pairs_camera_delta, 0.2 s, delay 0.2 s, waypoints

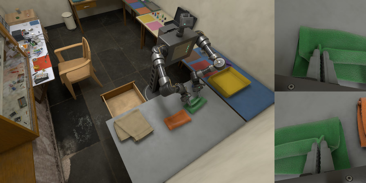R 555 134 1394, 53 80 27, -75 59 -30, 4. L 688 52 1452, 34 92 19, -85 39 -35, 4. Base. Camera 2038, 1 -56 -83

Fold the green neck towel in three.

R: position x=+0 y=+0 z=+4 rotation rx=-0.4 ry=+0.3 rz=-0.3 grip=-4 | L: position x=-2 y=+0 z=+3 rotation rx=-0.4 ry=+0.4 rz=-0.2 grip=-4 | base forward=+0 left=+0 turn_left=+0.0
